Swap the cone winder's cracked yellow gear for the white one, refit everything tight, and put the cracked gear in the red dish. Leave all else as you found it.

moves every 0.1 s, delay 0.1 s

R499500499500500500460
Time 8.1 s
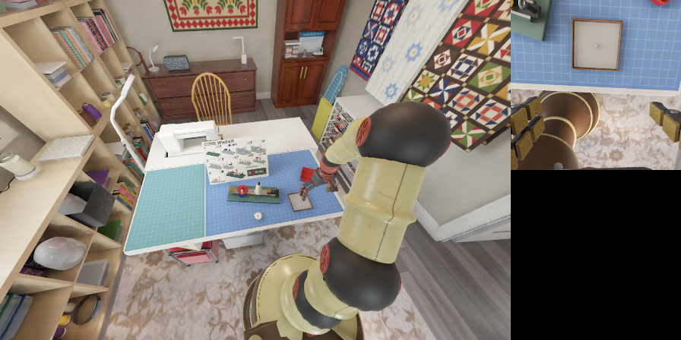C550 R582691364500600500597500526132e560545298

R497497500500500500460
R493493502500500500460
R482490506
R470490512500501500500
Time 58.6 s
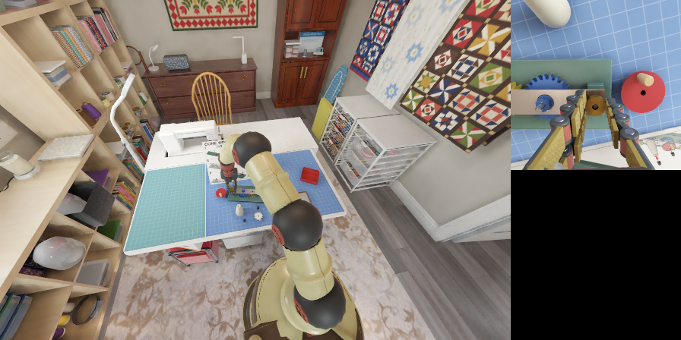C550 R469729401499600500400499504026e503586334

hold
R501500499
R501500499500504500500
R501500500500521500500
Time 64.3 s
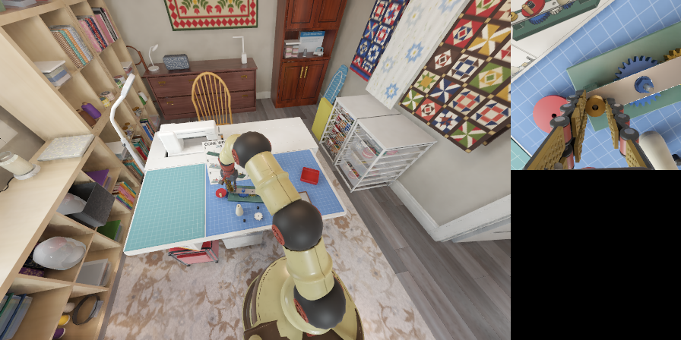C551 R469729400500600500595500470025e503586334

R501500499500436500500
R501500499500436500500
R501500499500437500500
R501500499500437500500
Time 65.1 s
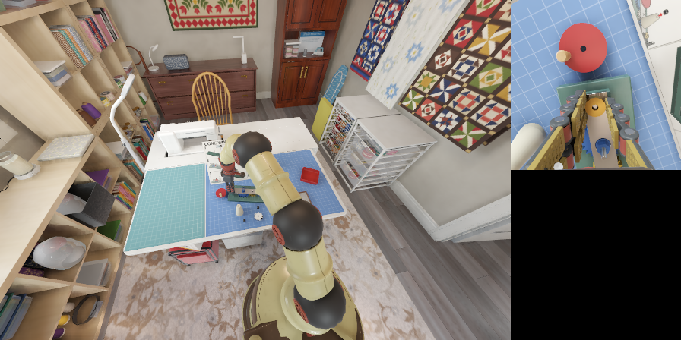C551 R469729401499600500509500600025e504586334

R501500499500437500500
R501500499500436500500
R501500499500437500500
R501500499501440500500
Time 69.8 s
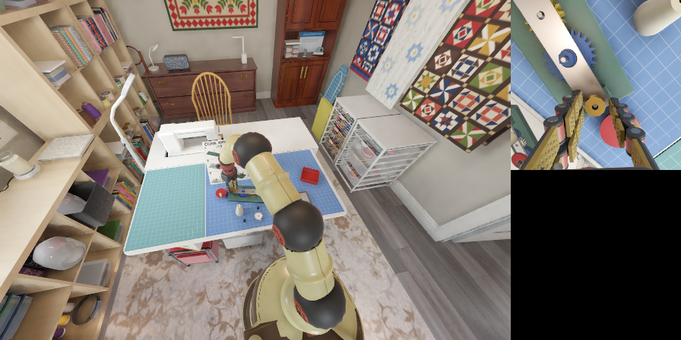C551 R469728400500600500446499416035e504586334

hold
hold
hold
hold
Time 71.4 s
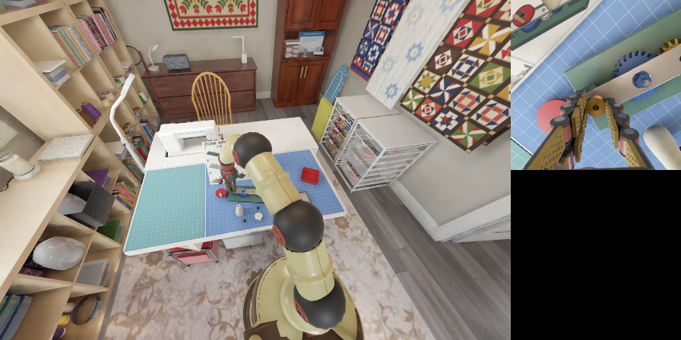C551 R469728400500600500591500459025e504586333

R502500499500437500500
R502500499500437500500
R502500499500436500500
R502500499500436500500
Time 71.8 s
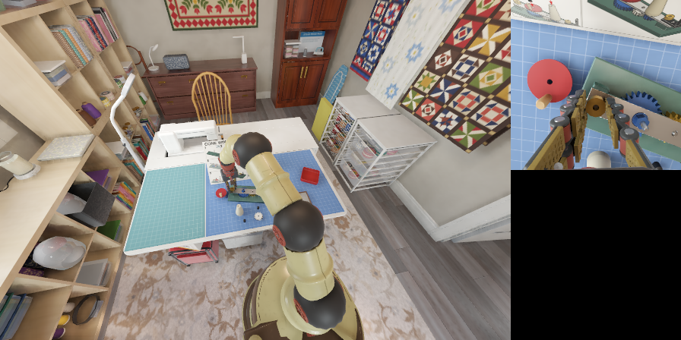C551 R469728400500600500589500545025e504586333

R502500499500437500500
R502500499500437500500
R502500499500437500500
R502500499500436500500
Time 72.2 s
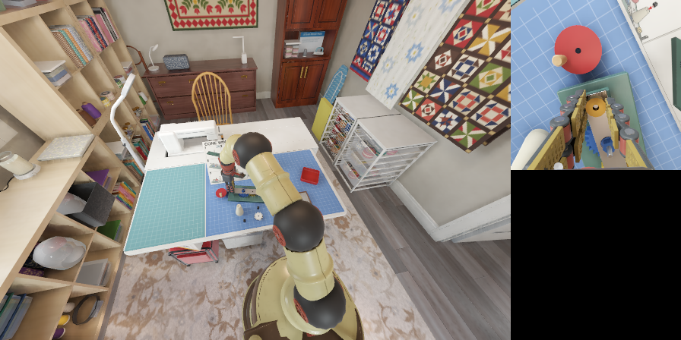C551 R469728400500600500520500598025e504586333

R501500499500436500500
R501500500500437500500
R501500500500437500500
R501500500500437500500
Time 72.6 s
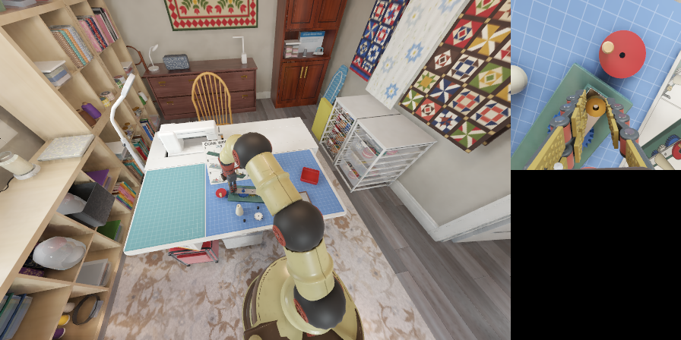C550 R469728400499600500436500577025e504586334

R501500500500440500500
R501500500500448500500
R501500500500467500500
hold
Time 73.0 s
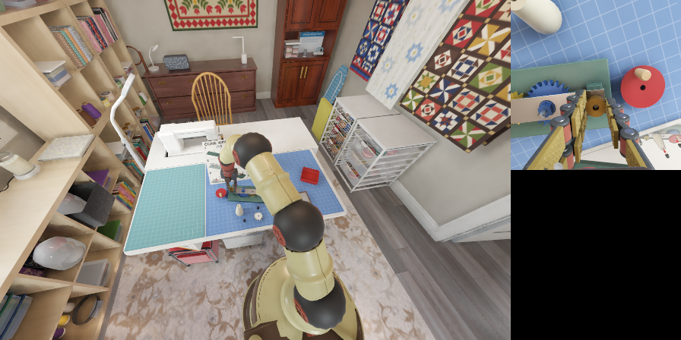C550 R469728400500600500400500509025e504586334

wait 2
R501500500500500500515
R501500500501500500510
hold
Re495498507
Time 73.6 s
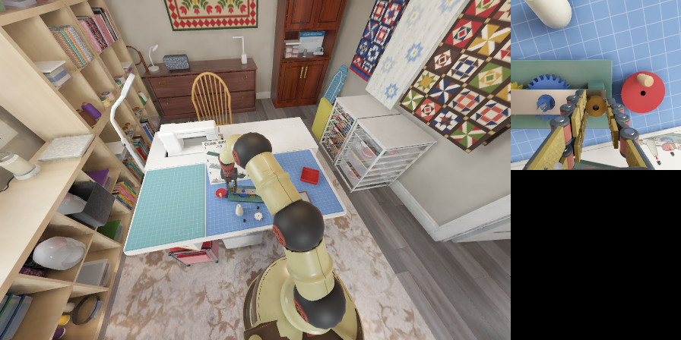C550 R469728400500600500400500504025e504586334

hold
hold
R501501498
hold
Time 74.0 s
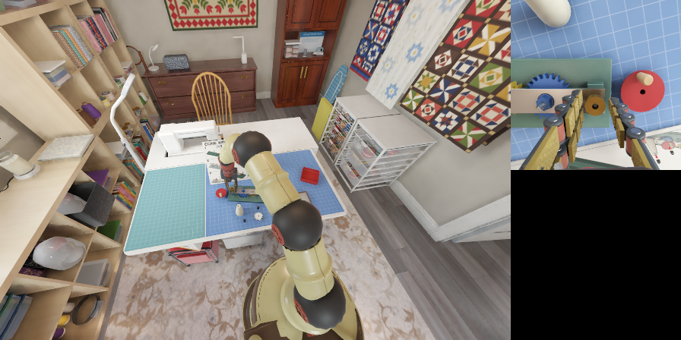C551 R469728401500600500400500504035e504585334

R501500499500512500500
R501500500500532500500
R501500500500549500500
R501501499500558500500
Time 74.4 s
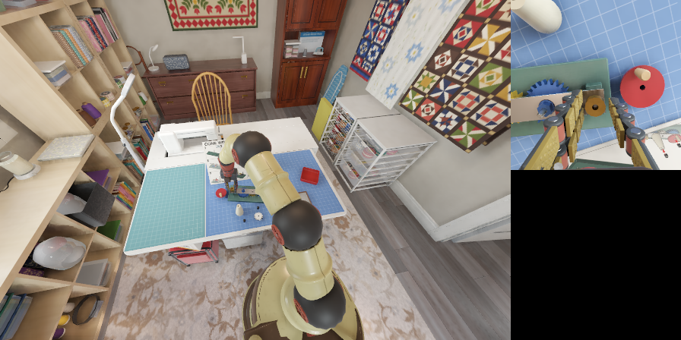C550 R469728401500600500403500523035e503585334

R502500499500562501500
R502500499500563501500
R502500500500563500500
R501500500500563500500
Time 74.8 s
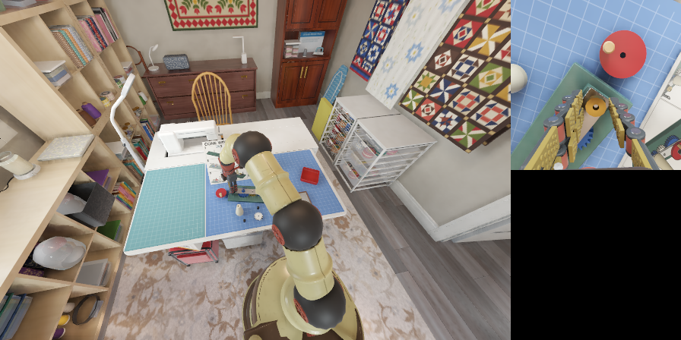C551 R469728400499600500453499588035e504585334

R501500500500563500500
R501500499500563500500
R502500499500563500500
R502501499500563501500
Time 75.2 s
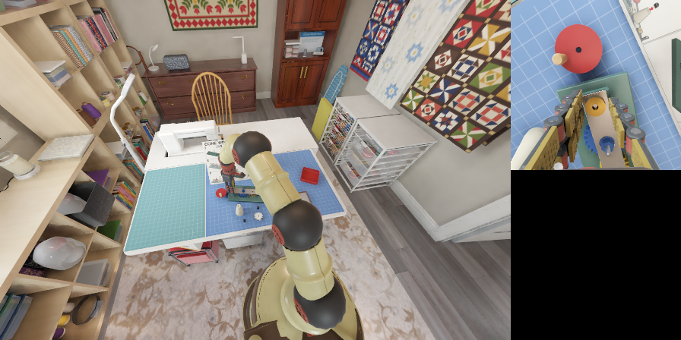C551 R469728401500600500540500592035e504586334

R502500499500564501500
R501500499500564500500
R501500499500563500500
R501501499500563500500
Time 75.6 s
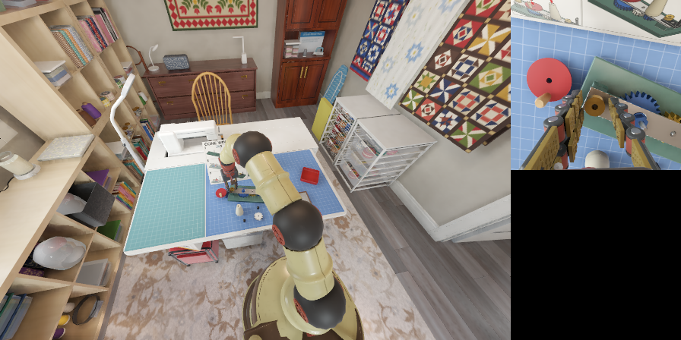C551 R469728400500600500597500526035e504586334

R501500498500563501500
R501500499500563501500
R501500499500563500500
R501500499500563500500
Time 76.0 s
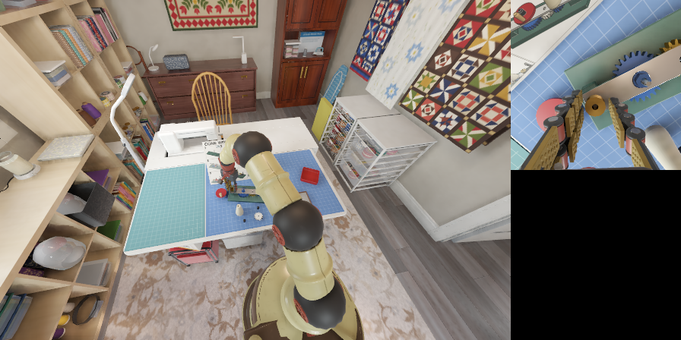C551 R469728400500600500581501441035e504585334

R500500499500563500500
R501500499500563501500
R501500499500561501500
R501500499500558500500
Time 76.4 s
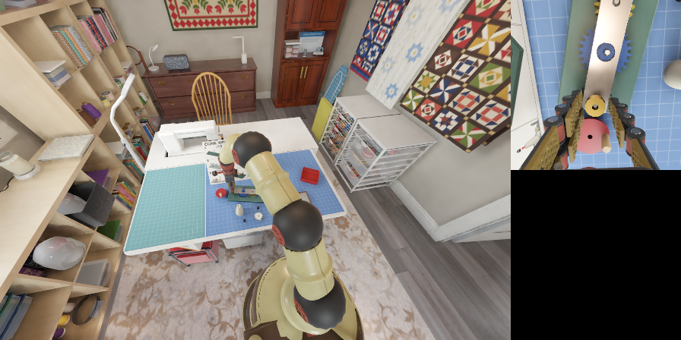C551 R469728400500600500505500400035e504586334

R500500499500544500500
R500501499500522500500
hold
hold
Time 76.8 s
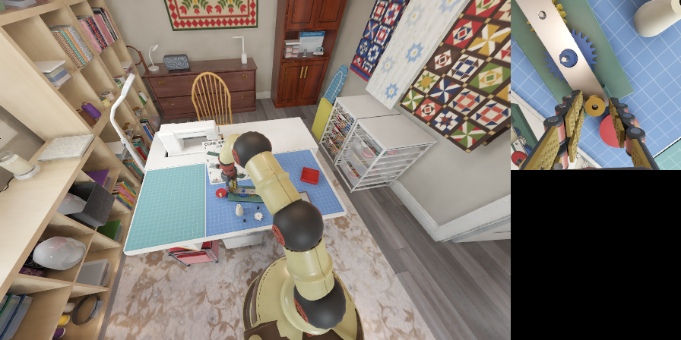C551 R469728400500600500446500416035e504586334

hold
R501500500500500500486
Re498498505
R501500499
hold
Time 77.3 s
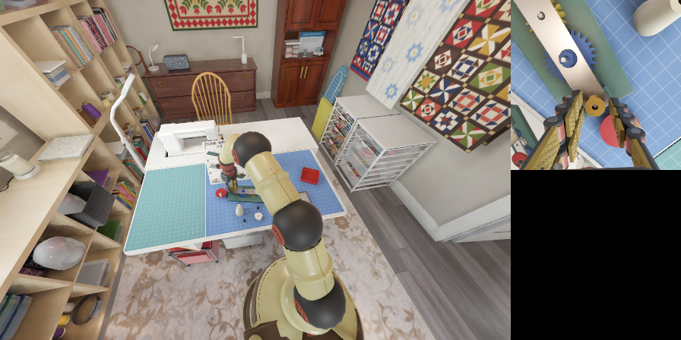C550 R469728400500600500446500416035e503586334

hold
hold
hold
hold
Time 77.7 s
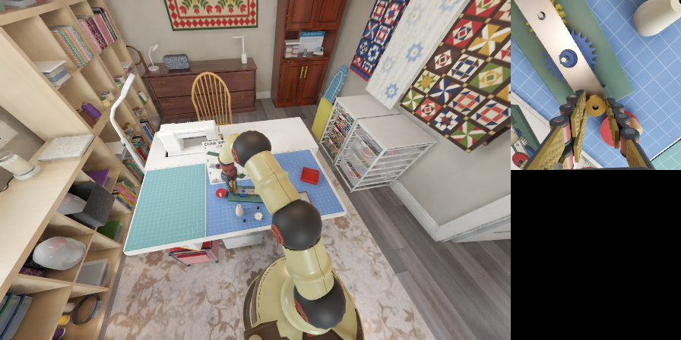C551 R469728400500600500446500416026e503585334

R501500499500500500493
R501500499500500500504
R501500499500488500500
R502500499500468500500
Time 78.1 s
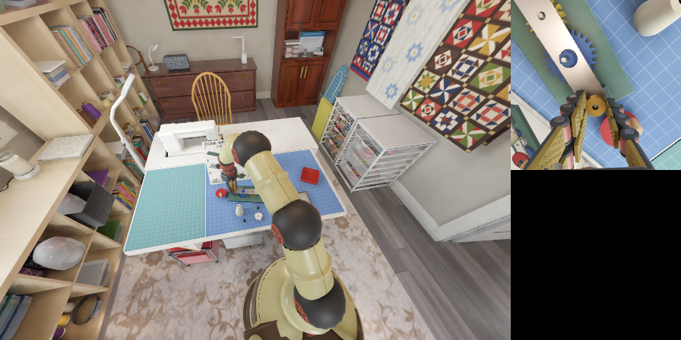C551 R469728400500600500446500416025e503585334

R502500499500451500500
R502500499500442500500
R502500499500438500500
R502500499500437500500
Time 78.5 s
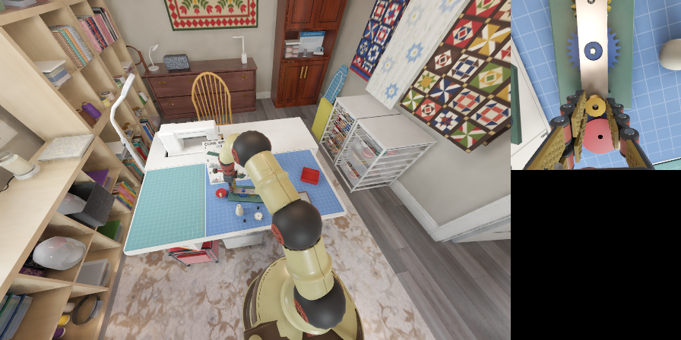C551 R469728400500600500503500400025e503585334

R502500499500437500500
R502500499500437500500
R502500499500437500500
R502500499500437500500
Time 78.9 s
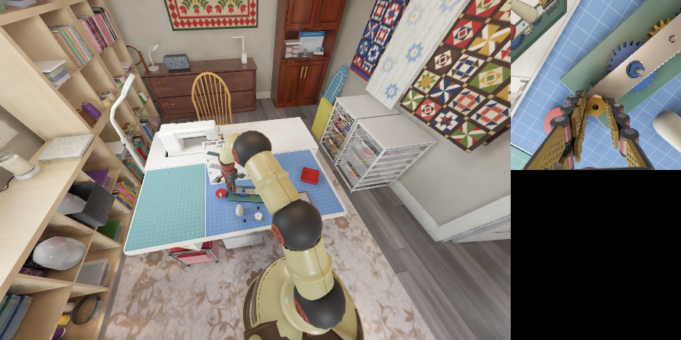C551 R469728400500600500580500440025e504585334

R501500499500436500500
R501500499500436500500
R501500499500437500500
R501500500500437500500
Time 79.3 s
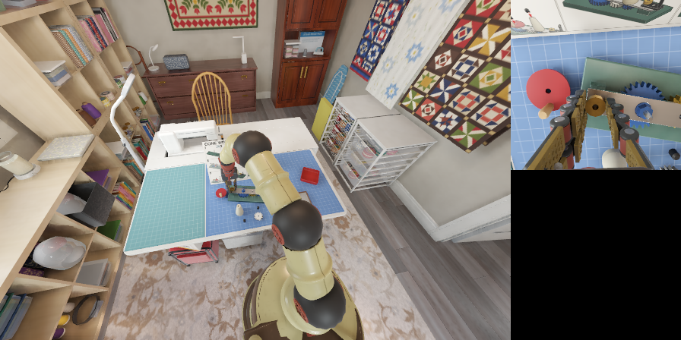C551 R469728400500600500597500525025e504585334

R501500500500437500500
R501500499500437500500
R501500499500437500500
R501500499500436500500
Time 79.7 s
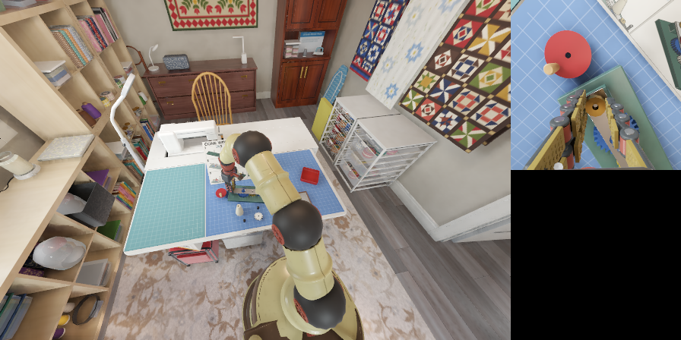C551 R469728401499600500541500591025e504585334

R501500499500436500500
R501500499500437500500
R501500499500437500500
R501499499500437500500
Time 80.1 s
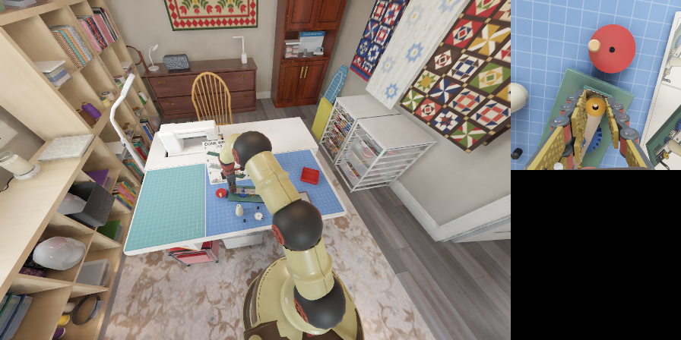C551 R469728400500600500455500589025e504585334

R500498499501439500500
R501498499501442500500
R501499499500456500500
R501499499500478500500
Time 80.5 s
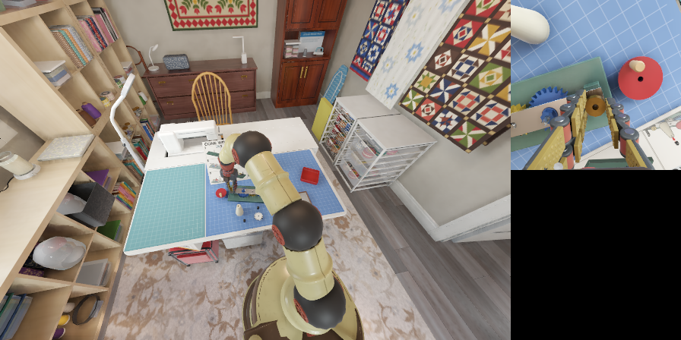C551 R469728400500600500403500523025e503585334

hold
hold
hold
R501495500
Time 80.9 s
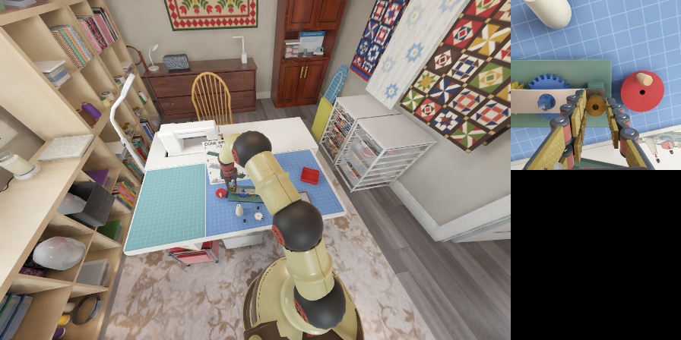C551 R469727400500600500400500504025e503585333

R501490499500502500500
R501488496500512501500
R501491491500524500500
R502496486499539500500
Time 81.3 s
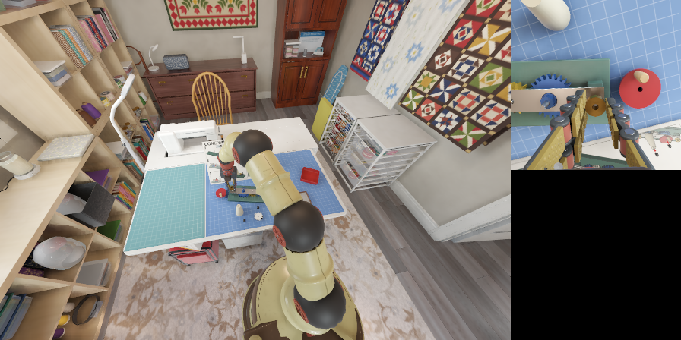C551 R469724400500600500401500510025e504583332

R501500484499549500500
R501504482500555500500
R501506481500557500500
R502506481500557500500
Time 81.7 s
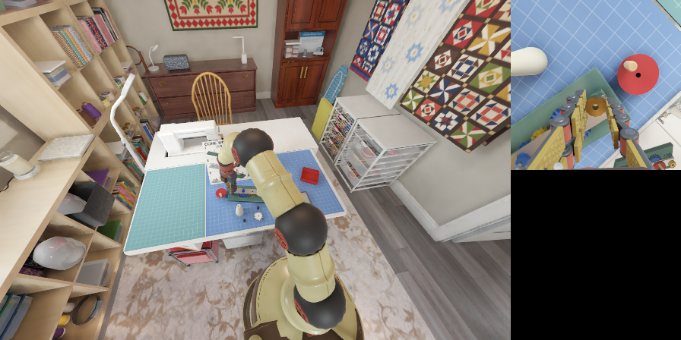C550 R469724394500600500427500568025e504580330

R502507482500557500500
R502508482500557500500
R501509482500557500500
R501510482500557501500
